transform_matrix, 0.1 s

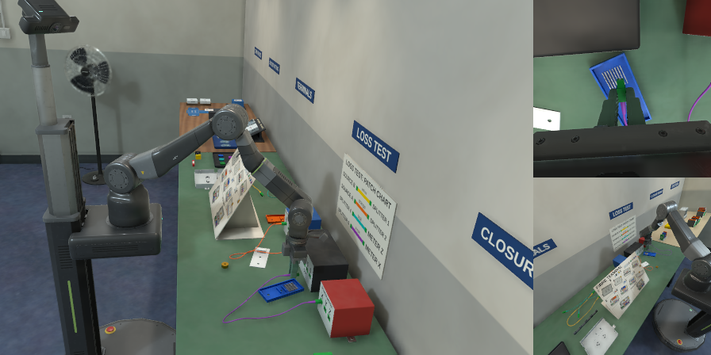R 607 -301 73, -3 0 -100, -2 -100 0, 10. Base. Camera 222 -1448 923, 21 90 -39, 98 -21 6
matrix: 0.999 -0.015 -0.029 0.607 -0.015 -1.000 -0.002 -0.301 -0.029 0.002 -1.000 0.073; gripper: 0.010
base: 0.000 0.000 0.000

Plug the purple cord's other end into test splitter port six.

matrix: 0.999 -0.024 -0.028 0.632 -0.024 -1.000 0.003 -0.296 -0.028 -0.002 -1.000 0.062; gripper: 0.000
